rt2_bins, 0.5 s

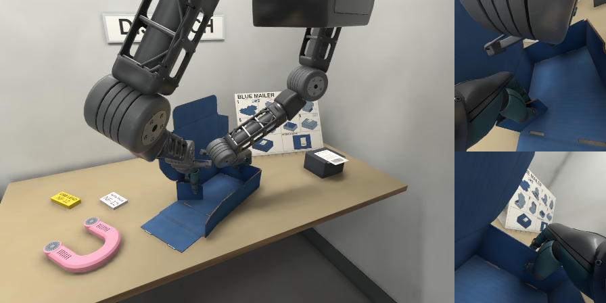R 266 -129 56, 8 -36 -93, 2 -93 37, 4, tips 14 34 123, 23 53 126, 2 53 125, -10 44 56. L 315 79 48, 1 0 -100, -53 85 -1, 0, tips 17 -41 124, 17 -52 125, 6 -45 63, -10 -43 56. Base. Camera -262 647 577, 55 -72 -43, -79 -61 0

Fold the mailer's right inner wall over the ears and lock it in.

0 129 129 119 124 121 127 195 127 110 133 129 145 131 127 144 131 128 128 132 128 128 127 128 128 128 255 128 128 128 128 128 128 128 128 128 128 128 128 128 128 128
